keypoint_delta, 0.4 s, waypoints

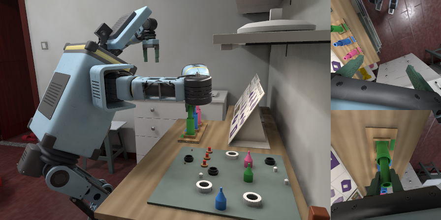R 119 314 1267, 1 91 42, -100 -1 3, 23. L -88 74 1560, 0 100 0, -60 0 80, 110. Base. Camera 476, -1 24 97, 100 3 0

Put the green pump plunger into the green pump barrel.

R500526499477500501523500500 B500500500
